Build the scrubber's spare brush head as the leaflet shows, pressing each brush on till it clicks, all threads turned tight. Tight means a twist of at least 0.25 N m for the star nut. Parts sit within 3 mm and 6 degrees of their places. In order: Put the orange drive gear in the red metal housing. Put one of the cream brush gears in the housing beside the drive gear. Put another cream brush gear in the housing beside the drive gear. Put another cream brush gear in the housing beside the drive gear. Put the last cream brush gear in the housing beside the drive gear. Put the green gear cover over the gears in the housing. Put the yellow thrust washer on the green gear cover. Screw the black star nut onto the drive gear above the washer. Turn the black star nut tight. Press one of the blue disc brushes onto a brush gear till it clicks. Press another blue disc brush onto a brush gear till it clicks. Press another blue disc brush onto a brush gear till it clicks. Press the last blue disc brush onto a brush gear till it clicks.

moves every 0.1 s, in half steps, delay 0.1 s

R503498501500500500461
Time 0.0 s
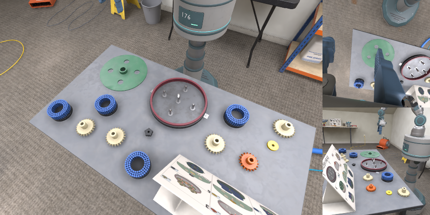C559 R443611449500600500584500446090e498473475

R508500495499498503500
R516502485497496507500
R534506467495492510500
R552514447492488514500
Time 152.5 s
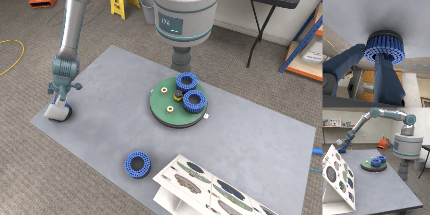C559 R369664353446582482531500405029e451542414

R578448499500492500500
R604468498501490498500
R618480496501488498500
R618484496500488500500
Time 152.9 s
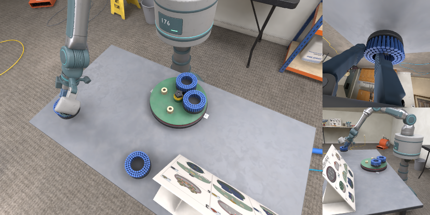C559 R384656352447582479536500407029e457530413

R617484496500488500500
R618484497500486500500
R617484497501486498500
R616486498501484498500
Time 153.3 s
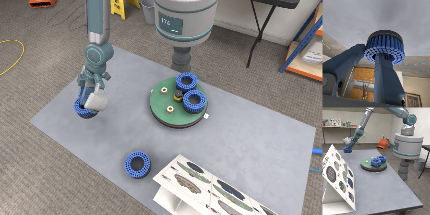C559 R412652350449582473547499412029e471517409

R615486495501482498500
R615484494500480500500
R615482494500474500500
R615484496500466500500
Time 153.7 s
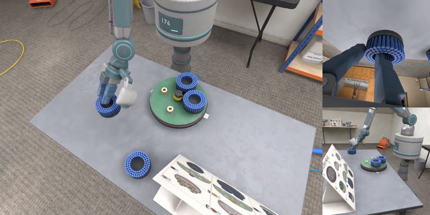C559 R433650349453582467557500418029e480511407

R615484495500464500500
R614484494501462498500
R616484492501460499500
R614482492500460500500
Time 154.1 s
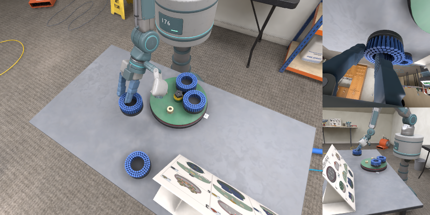C559 R457647347463582456577500436029e491505407

R616484494500460500500
R615482494500460500500
R608484493499462498500
R596484494499464498500
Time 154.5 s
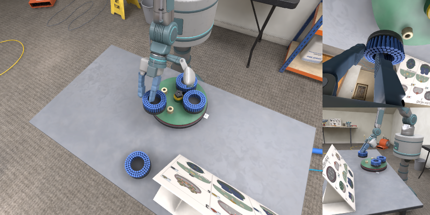C559 R484643345479582446593501464029e504499407

R570488497499472498500
R544492499500482500500
R521494501
hold
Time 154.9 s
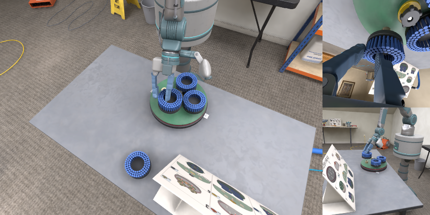C559 R495642344487582444597500477029e507498408

hold
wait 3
R496496501
R494496501
hold
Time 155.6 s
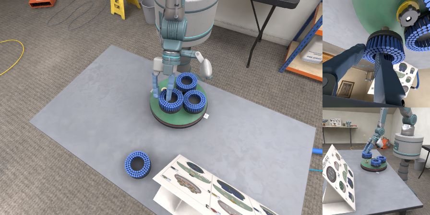C559 R495642344487582444597500478029e508497408

hold
hold
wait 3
R501506504501500494500
R501518504502500491500
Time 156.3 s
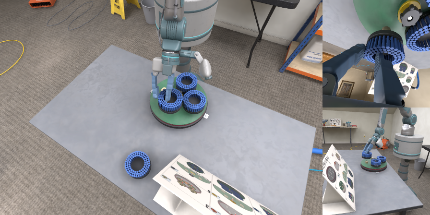C559 R495642344488582444597499477029e507498408

R499530502502500493500
R499536502
R501538502
R501536504
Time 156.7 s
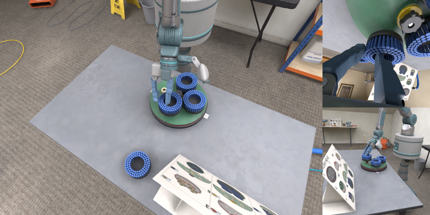C559 R494650344490583445597496477029e505504403

R501530504
R499520502
R498516501
R499514498
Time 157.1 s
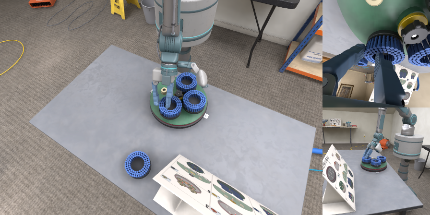C559 R494655344491583445597496477029e505508401

R499520498
R499526496
hold
hold
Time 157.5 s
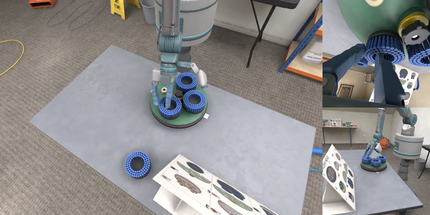C559 R494656344491583445597496478029e504509400

R500512500
R501498502
R501490504
R502484506
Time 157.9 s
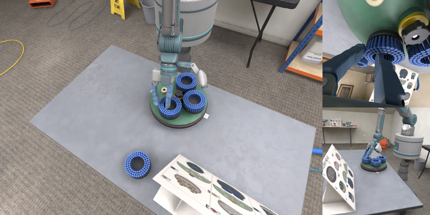C559 R494656344491583446597496478029e504509401

hold
hold
hold
R499498502
R499504502498500501514
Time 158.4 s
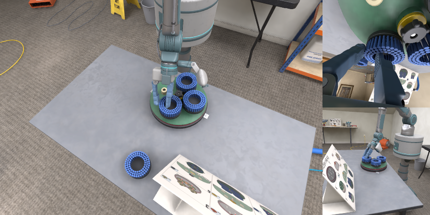C559 R495655345490583446597496477029e505508401

R499504502
R501500502
hold
hold
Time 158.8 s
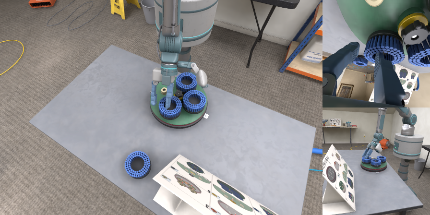C559 R494655344490583445597496477043e505509401

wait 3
R506492500500498500500
R510482499
R508466500500498500500
R501452496500498500509
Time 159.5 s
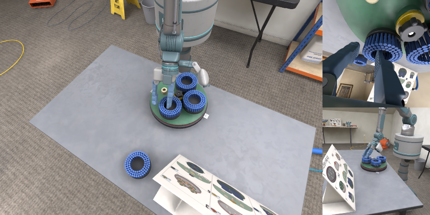C559 R496653344491583445598497478043e506507401

R486450477500494500500
R469460454500490500500
R457478432498484500500
R449492419498480502500
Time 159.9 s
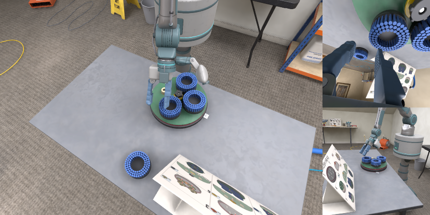C559 R491645335495583444599497486052e502502405

R450504416498480502500
R450512420498480502500
R452516424498480502500
R456516426498480502500
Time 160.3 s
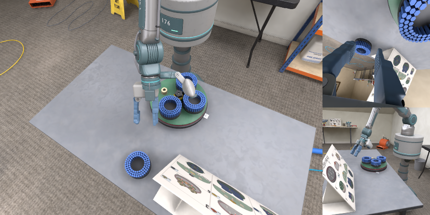C559 R482647319501583444600498499052e496509402

R457518429498482502500
R456522427498480502500
R455522425496480502500
R457522429496480502500
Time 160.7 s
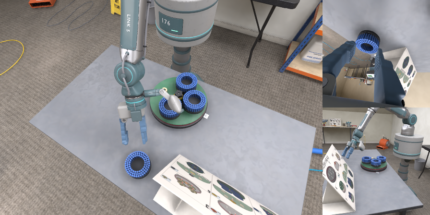C559 R471653301510582444599499515052e487527397

R465520438498482502500
R476514457498488502500
R487508476498492500500
R496500493
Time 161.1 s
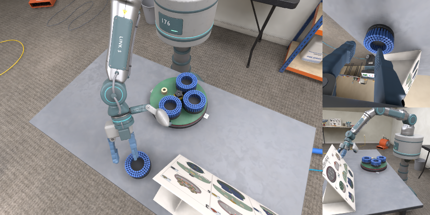C559 R465657291515582445597499525052e483541394

R498498499
hold
hold
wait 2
R503496505
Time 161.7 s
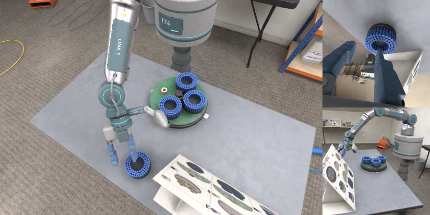C559 R465657290515582444597499525052e483542394

hold
R503496505
hold
hold
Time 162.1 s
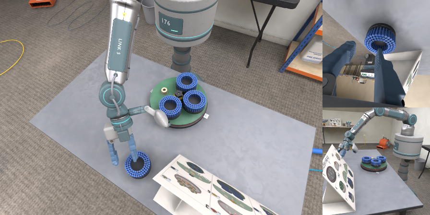C559 R465657291515582444597499525052e483541394

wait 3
R501508498
R502518492499500502500
R505536489
R506542487
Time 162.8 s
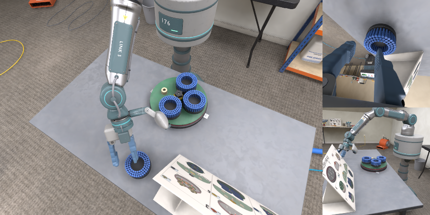C559 R466660289515582444597500526052e483547393

R504540493
R501526496
R502512501
R501502502
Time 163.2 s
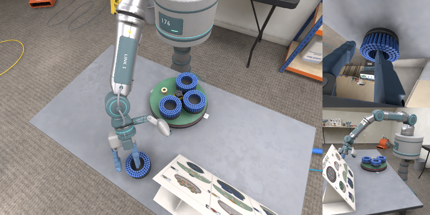C559 R466668287514582445597500525052e484555392

hold
R499496504500500500460
R499496504500500500460
R501496504500500500460
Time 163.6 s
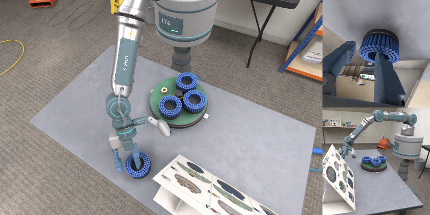C559 R466668287514582444597500525044e484555392

R501498504500500500466
hold
hold
hold
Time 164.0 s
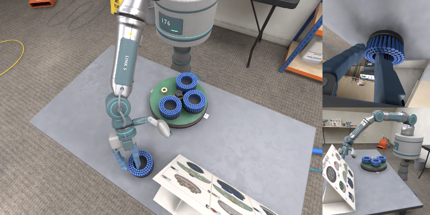C559 R466668287514582445597500525029e484555392

hold
R501486504
R501470504
R503444511498502499500
R506426524500504500500
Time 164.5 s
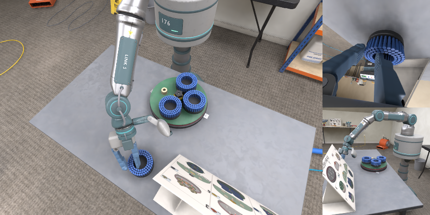C559 R466665287514582444597500525029e484549393

R512420549500506500500
R519426569501510498500
R524440586500512498500
R526452594502512498500
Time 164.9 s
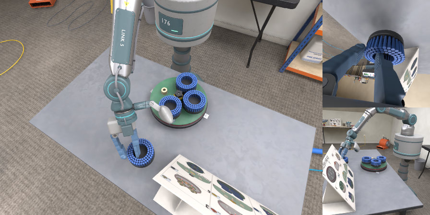C559 R469650297511581443598500519029e486525398

R525460599502512500500
R526464600502514500500
R527472603502514498500
R529480604500514498500
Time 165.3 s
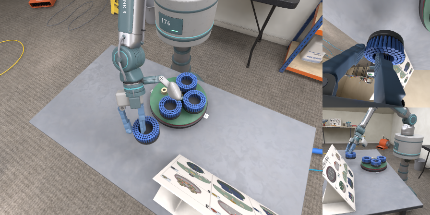C559 R474641317505582443600501509029e490507405

R529488605500514498500
R528494604500514500500
R529498603500514500500
R529500604502514500500
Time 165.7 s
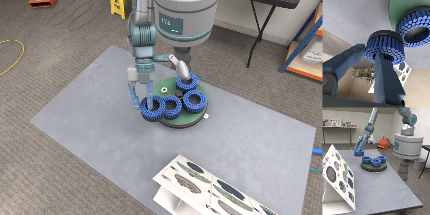C559 R479639336500582442600500500029e493499410

R528502602502514498500
R526506599500514498500
R523510593500512500500
R521510582500510500500
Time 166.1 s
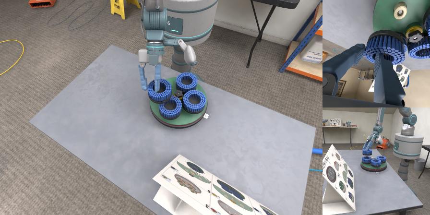C559 R485640359493582443599500488029e496494414

R515506559500508500500
R509502537500506500500
R505500517
hold
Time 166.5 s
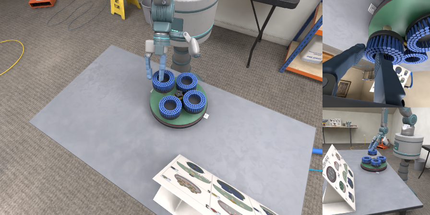C559 R488641370490582443599501483029e497494413

R500498502
hold
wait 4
R500498500
hold
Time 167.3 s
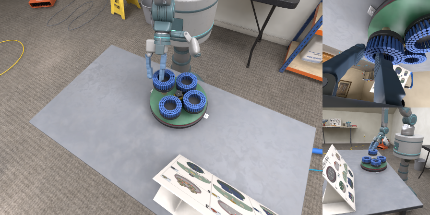C559 R488642370490582443599501483029e497494413

hold
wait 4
R499506504
R499516504
R498528502
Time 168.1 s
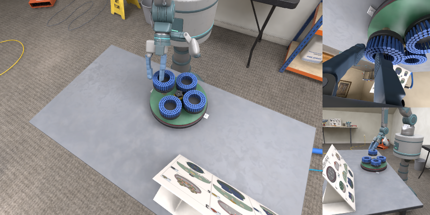C559 R488644370490582443599501483029e497496412

R500536502
R500538502
R501536504
R501530504
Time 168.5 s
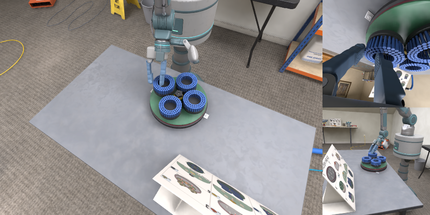C559 R488652370490582443599501483029e495504406

R501522504
R500516500
R500514498
R499520496
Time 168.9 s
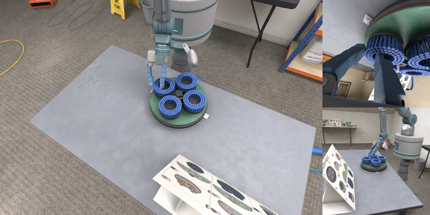C559 R488655370490582443599500483029e494507404

R499526496
R499526496
hold
hold
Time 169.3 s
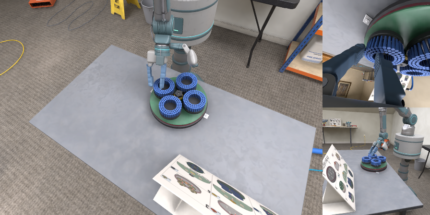C559 R488655370490582443599500483029e494508404

R500512500
R500498502
R501490504
R501486504
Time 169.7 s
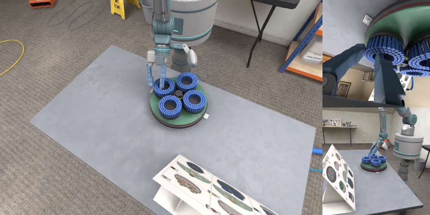C559 R488655370490582444599500483029e494507404

R501484506500500500500
hold
hold
R501498504
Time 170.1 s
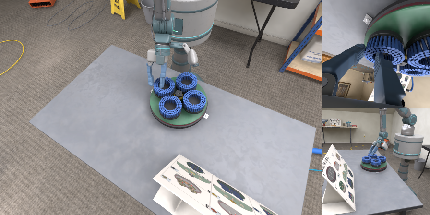C559 R488654370490583445599501483029e495506405

R500504502498500500513
R500506502
hold
hold
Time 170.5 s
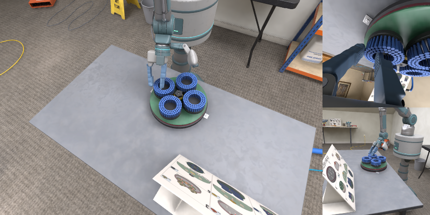C559 R488655370490582444599501483042e494507404

hold
hold
R506492501
R510484500500498500500
R511466502
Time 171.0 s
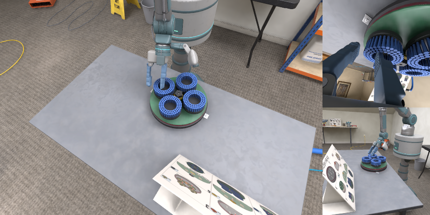C559 R489654370490582444599501483042e495507404

R505448503500498500540
R498426502500500500540
R492412503500502500540
R490412503500502500540
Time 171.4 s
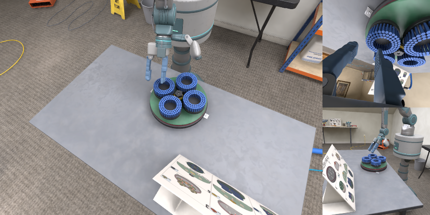C559 R489640370490582444599501484069e498492414

R492424503500502500521
R494446503
R496466503
R498484502
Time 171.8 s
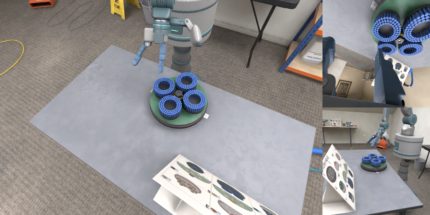C559 R488628370490582444598501483090e501482425

R500494502
hold
hold
hold
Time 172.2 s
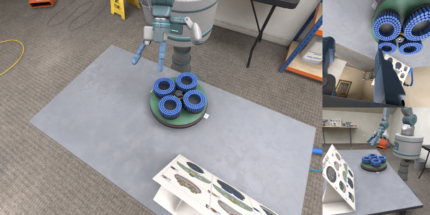C559 R488628370490582444598501483090e501481425

hold
hold
hold
hold
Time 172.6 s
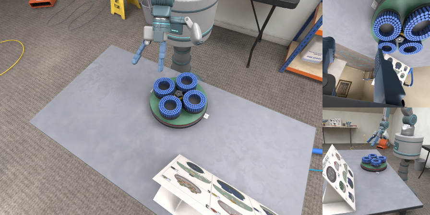C559 R488628370490582444598501483090e501481425

done
